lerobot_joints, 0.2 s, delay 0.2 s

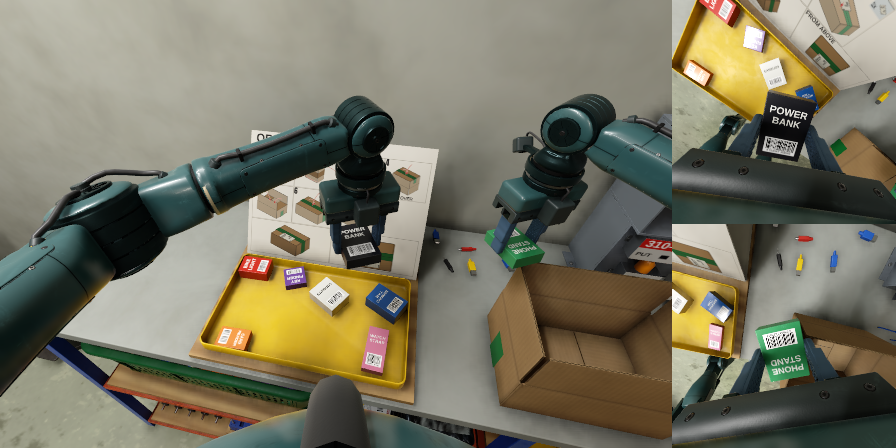R joints 66 52 -63 93 76 -98 21, 489 -299 250, -1 0 -100, 27 -96 0, 53. L joints 74 3 -74 72 70 -98 80, 492 -36 246, 0 -1 -100, 26 -97 1, 58. Torso joints 483. Base. Head 0 44. Camera 112 -1 655, 72 0 -70, 0 -100 0
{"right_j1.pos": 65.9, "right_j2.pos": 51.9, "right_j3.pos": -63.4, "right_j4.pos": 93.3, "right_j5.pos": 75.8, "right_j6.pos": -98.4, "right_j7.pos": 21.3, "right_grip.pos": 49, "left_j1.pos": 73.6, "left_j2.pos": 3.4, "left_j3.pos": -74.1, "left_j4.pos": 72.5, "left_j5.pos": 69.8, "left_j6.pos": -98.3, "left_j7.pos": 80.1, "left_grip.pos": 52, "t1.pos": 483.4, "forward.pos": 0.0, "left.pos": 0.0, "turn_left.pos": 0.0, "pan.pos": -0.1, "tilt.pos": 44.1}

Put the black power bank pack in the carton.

{"right_j1.pos": 65.8, "right_j2.pos": 52.1, "right_j3.pos": -63.4, "right_j4.pos": 93.4, "right_j5.pos": 75.9, "right_j6.pos": -98.2, "right_j7.pos": 21.2, "right_grip.pos": 40, "left_j1.pos": 73.7, "left_j2.pos": 3.3, "left_j3.pos": -74.1, "left_j4.pos": 72.5, "left_j5.pos": 69.8, "left_j6.pos": -98.5, "left_j7.pos": 80.2, "left_grip.pos": 43, "t1.pos": 483.4, "forward.pos": 0.0, "left.pos": -6.3, "turn_left.pos": -1.1, "pan.pos": 0.0, "tilt.pos": 44.0}
